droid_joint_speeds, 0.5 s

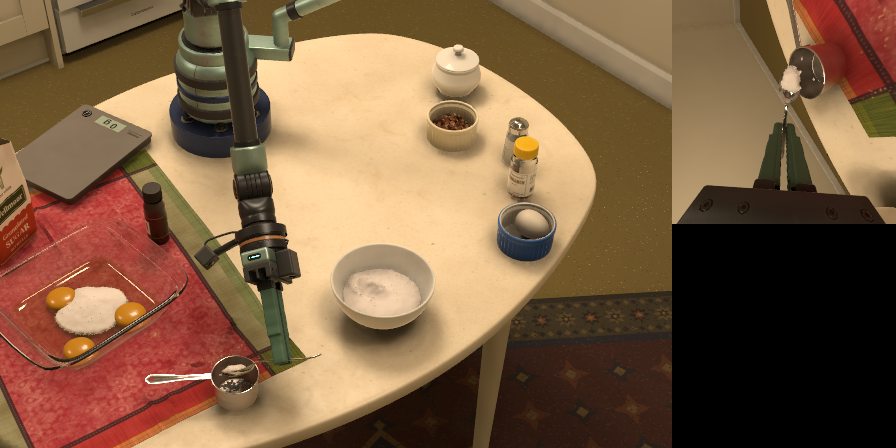R joints -20 46 102 -25 -66, 583 208 91, 79 28 -54, -60 22 -77, 6. Camera 1506 404 1190, -73 -10 -68, -13 99 -1

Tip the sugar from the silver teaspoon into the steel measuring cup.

[0.02, 0.22, 0.16, -0.99, 0.34, 0.99]
